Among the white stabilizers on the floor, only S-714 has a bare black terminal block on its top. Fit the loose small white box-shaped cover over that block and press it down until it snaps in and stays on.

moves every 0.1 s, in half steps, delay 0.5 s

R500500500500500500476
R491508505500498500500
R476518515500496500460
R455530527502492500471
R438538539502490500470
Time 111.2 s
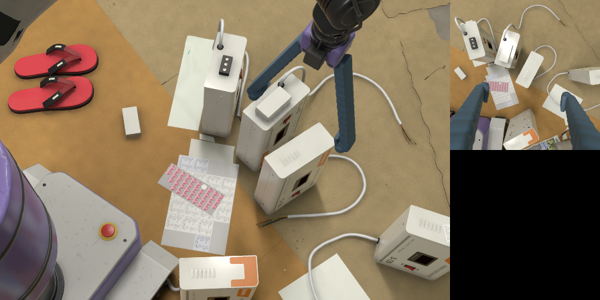C566 R551792397500600500583500444190e509588379

R427546547500488498500
R419548551500486500469
R416546554502484500500
R415544552502486500468
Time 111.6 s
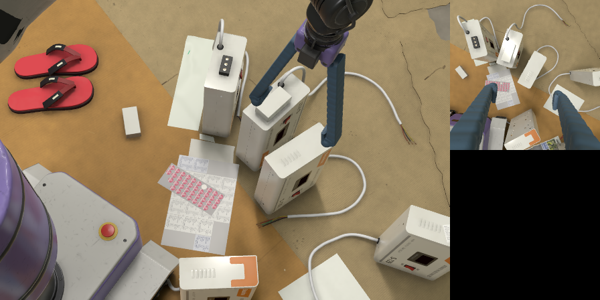C566 R546795400500600500585500447143e509589382

R413544552500486502500
R416544554500486502500
R416546554502486502500
R416546554502486502500
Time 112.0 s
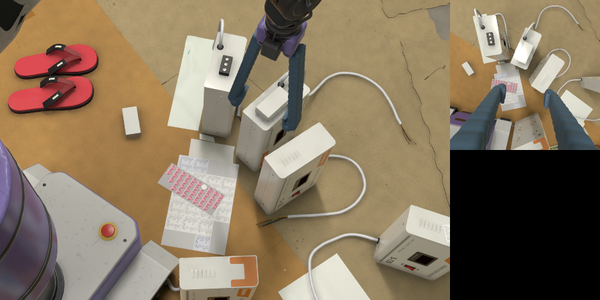C566 R529805411501600500590499456096e504595396

R415548552502486500500
R417550552502486500500
R419552551500486500500
R421554553500486500500
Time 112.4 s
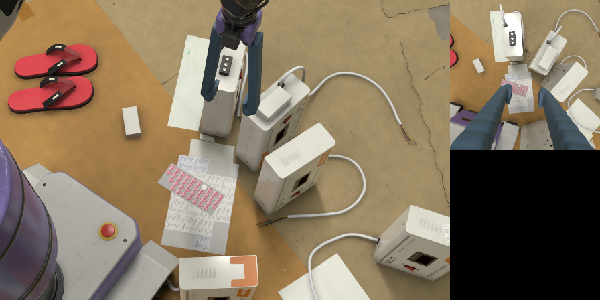C566 R513813421500600499593499464072e499600408

R421558549502486500500
R425562549502486500500
R427566548502484500500
R431570544502486502500
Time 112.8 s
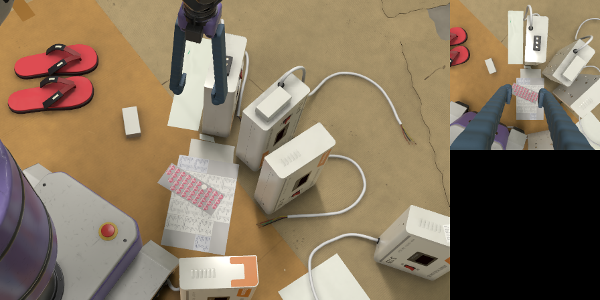C566 R495824432500600500597500475072e490609424

R434574542502486502500
R438578541504486500500
R442582539504486500500
R446586534504486502500
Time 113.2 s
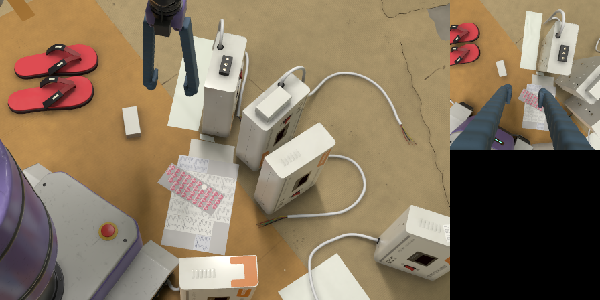C566 R478837443500600499599499485072e477621440

R451592532502486502500
R457596527502484500500
R464598522504486500500
R470602519504486500500
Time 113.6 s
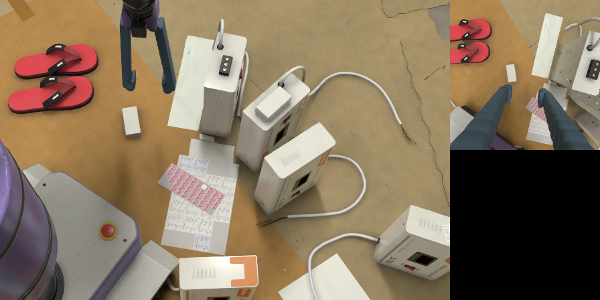C566 R463853452500600499600500496072e464637452

R476604517504486500500
R481608514504486500500
R487602510504488500500
R492594505504490500500
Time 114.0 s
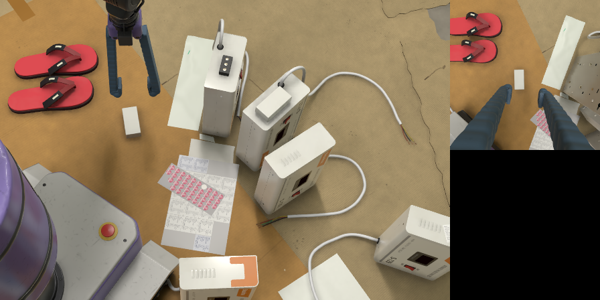C566 R453873459500600498600500507072e453656460

R496576504
R498556500
R500532500
hold
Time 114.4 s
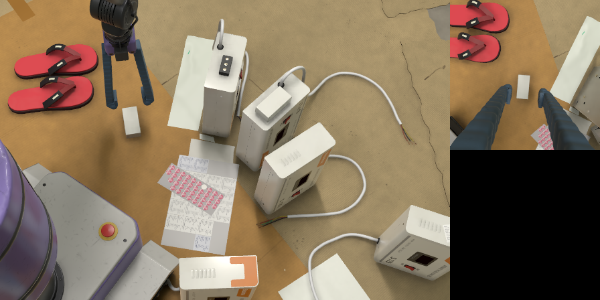C566 R448896462499600498599501517072e447679462

hold
R500502500
R500514498
R497528494
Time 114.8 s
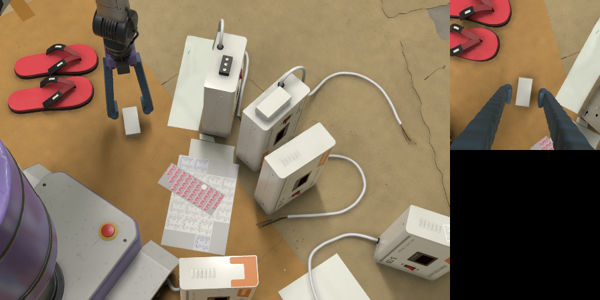C566 R446910462499600498598501520072e445695459

R497540492
R497548492
R500546496
R500540498
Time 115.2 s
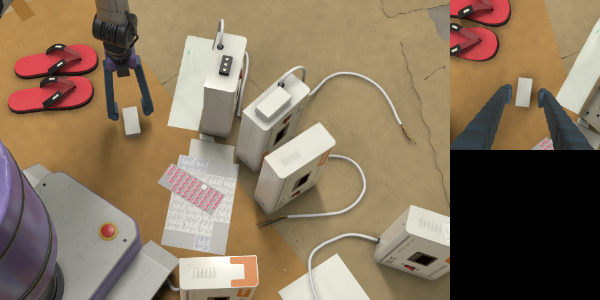C566 R447911462500600500598500520072e445697459

R500530500
R500520500
R500510500
hold
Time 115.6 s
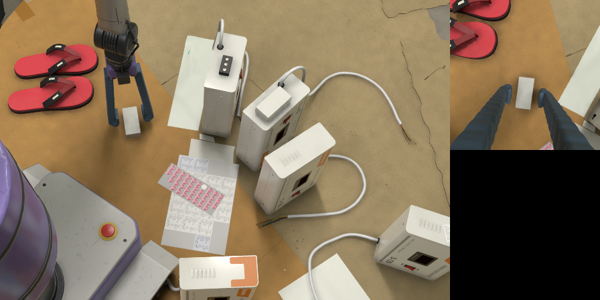C566 R446920461500600499598501520072e444705457

hold
R500500500502500500460
R500502500502500500460
R500502500500500500460
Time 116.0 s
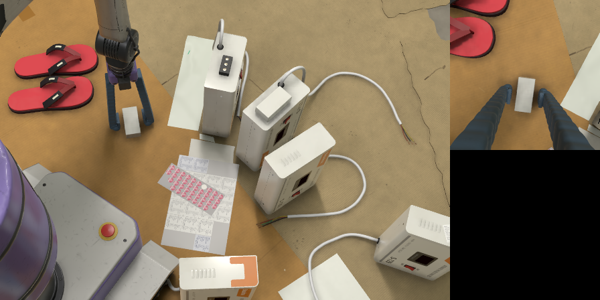C566 R446926461500600499598501520072e444712455

R500500500500500500460
R500498500500500500490
R500482500500500500490
R502460502500500500490
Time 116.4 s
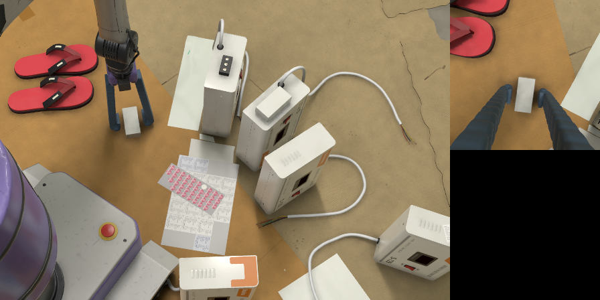C566 R446926461500600500598500520063e444712455

R506436503500504500500
R508420503498508500500
R513408505498510500500
R519404506496510500500
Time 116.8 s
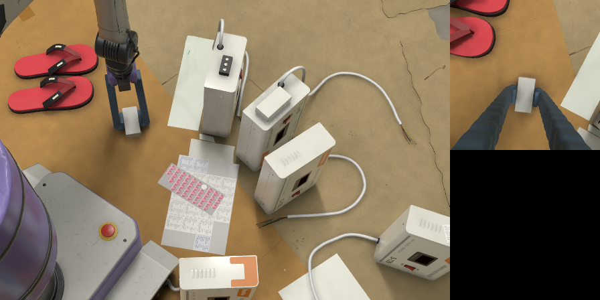C566 R446924461500600500598500520044e444710455

R525402509496512500500
R529402511496514502500
R531404511498514502500
R536406512498512500500
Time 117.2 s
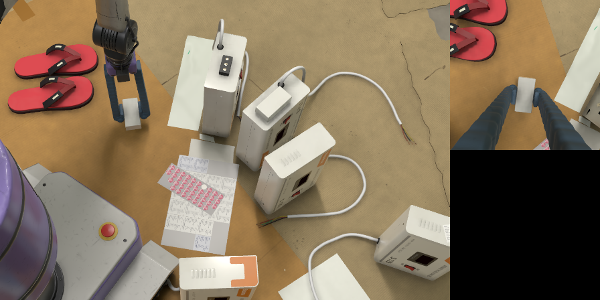C566 R448910462500600502599499516044e446699458

R540406516498512500500
R542408517496514500500
R546410517496514500500
R548412519498512500500
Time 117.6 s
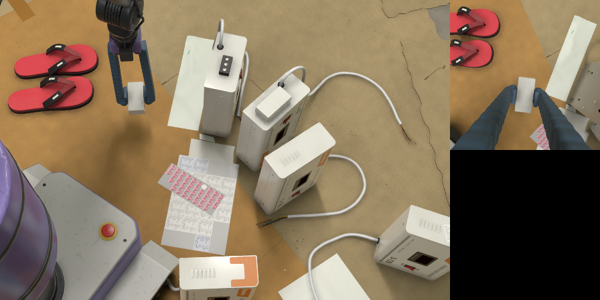C566 R453889464500600501600500507044e451678460

R555416520500512500500
R557420522498512500500
R565424525498514500500
R569432526498514500500
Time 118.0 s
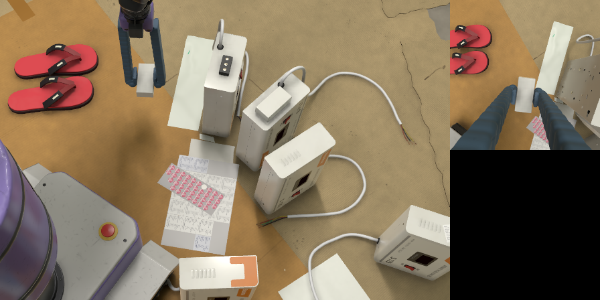C566 R463866467500600501600500496044e458653458

R569446526500510500500
R563462525500508500500
R553478520
R538492514
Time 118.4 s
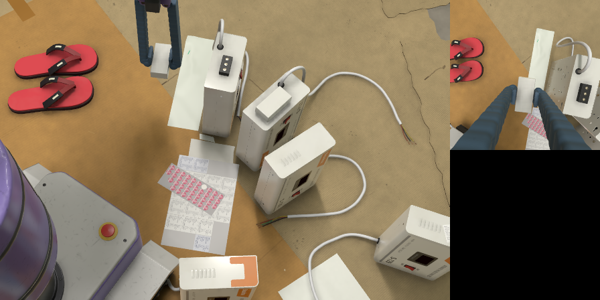C566 R474851472500600500599500488044e463640454

R519500506
R506500501
R500500500502500498500
hold
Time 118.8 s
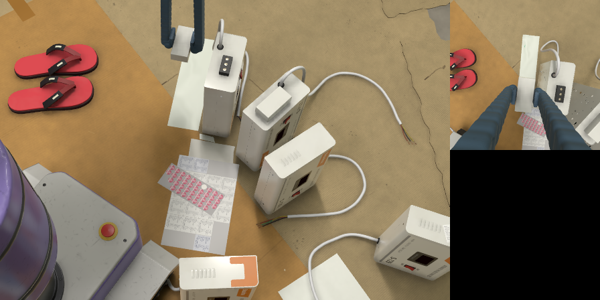C566 R488840477499600500598501481044e470632448

hold
R519506492
R540512483
R564518475
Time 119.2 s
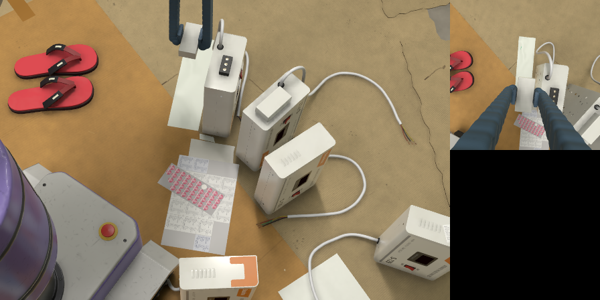C566 R492839479500600500598500481044e471632447

R579520471500502500500
R587524468502502498500
R579532469
R552538480
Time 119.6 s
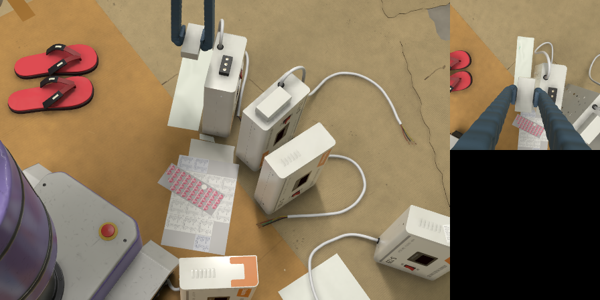C566 R494840478500600500598500481044e472632447

R523542491
R506536497
R500526498
R500518500
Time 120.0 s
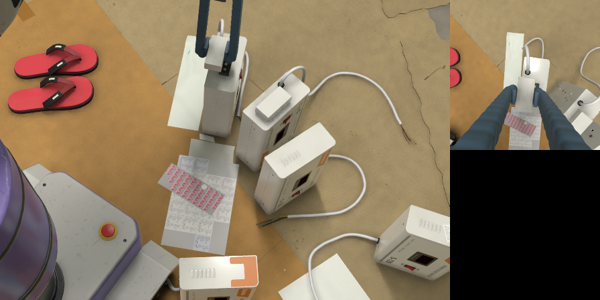C566 R511845471499600500598501480044e484638440

R500516500
R500516500
R500518500
R500524500
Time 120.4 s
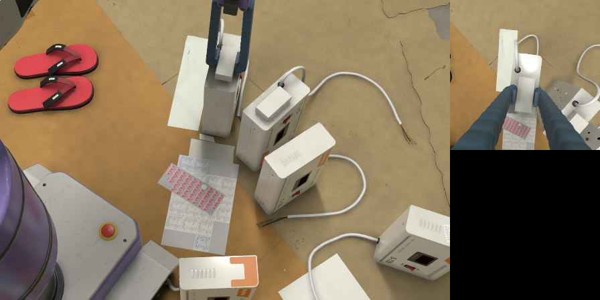C566 R516853470500600500598500480044e489647438

R500530500
hold
hold
R500524500
